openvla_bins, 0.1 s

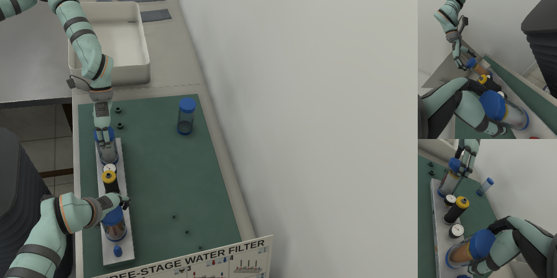R -250 191 807, -14 58 80, 68 -53 51, 64, tips 13 1 105, 18 77 105, 3 77 106. L -310 -14 939, -15 55 82, -25 -83 50, 64, tips 13 -1 104, 18 -78 105, 3 -77 105. Base. Camera 985, 14 -57 -81

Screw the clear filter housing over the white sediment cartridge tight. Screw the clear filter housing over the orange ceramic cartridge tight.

128 128 128 133 110 101 205 128 128 128 127 129 128 128 128 128 128 128 128 132 109 102 207 128 128 128 128 128 128 128 128 128 128 128 128
